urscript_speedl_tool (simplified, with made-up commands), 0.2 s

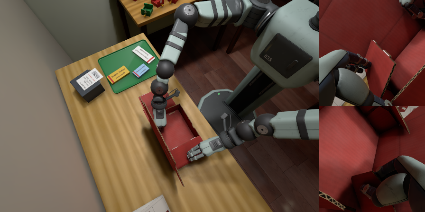R -16 724 216, -15 99 -1, 12 1 -99, 0, tips 16 35 102, 16 45 105, 3 40 102, -9 36 100. L 139 674 92, -29 95 -12, 88 31 36, 81, tips 13 11 103, 14 -85 105, 3 -90 105, -11 -90 103. Base. Camera 759, -2 92 39, 100 3 0

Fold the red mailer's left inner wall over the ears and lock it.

right: speedl(in_tool([-0.001, 0.002, 0.001, 0.00, 0.00, 0.00]), a=5)
right: rq_move(255)
right: set_thumb([0.000, 0.000, 0.000])
right: set_index([0.000, 0.000, 0.000])
right: set_middle([0.000, 0.000, 0.000])
right: set_ring([0.000, 0.000, 0.000])
left: speedl(in_tool([0.028, -0.003, 0.024, -0.33, 0.13, 0.57]), a=5)
left: rq_move(31)
left: set_thumb([0.000, 0.000, 0.000])
left: set_index([0.002, 0.006, 0.004])
left: set_middle([0.000, 0.000, 0.000])
left: set_ring([0.000, 0.000, 0.000])
set_base([0.000, 0.000, 0.00])
